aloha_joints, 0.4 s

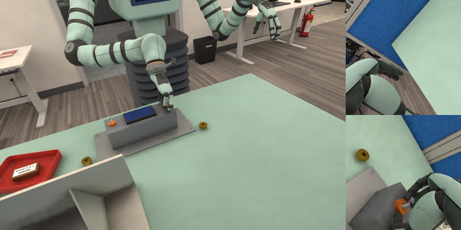R joints 38 30 -47 98 42 -101 84, 502 -144 926, 2 -18 -98, 100 0 2, 14, tips 14 21 90, 14 58 91, 5 38 56. L joints 17 17 18 128 74 -140 54, 413 329 1054, 0 0 -100, -100 0 0, 81, tips 13 10 103, 18 -89 104, 3 -90 105. Torso joints 359. Base. Camera 1010 -301 1293, -75 27 -60, 40 91 -9
[0.297, 0.296, 0.319, 2.228, 1.298, -2.436, 0.934, 1.00, 0.013, 0.010, 0.103, 0.018, -0.089, 0.104, 0.003, -0.090, 0.105, 0.666, 0.530, -0.826, 1.717, 0.734, -1.765, 1.463, 0.18, 0.014, 0.021, 0.090, 0.014, 0.058, 0.091, 0.005, 0.038, 0.056, 0.359, 0.000, 0.000, 0.000]

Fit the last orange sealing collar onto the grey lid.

[0.298, 0.297, 0.319, 2.226, 1.297, -2.435, 0.933, 1.00, 0.013, 0.010, 0.103, 0.018, -0.089, 0.104, 0.003, -0.090, 0.105, 0.668, 0.528, -0.823, 1.716, 0.739, -1.770, 1.463, 0.31, 0.013, 0.013, 0.090, 0.013, 0.065, 0.092, 0.005, 0.036, 0.064, 0.359, 0.000, 0.000, 0.000]
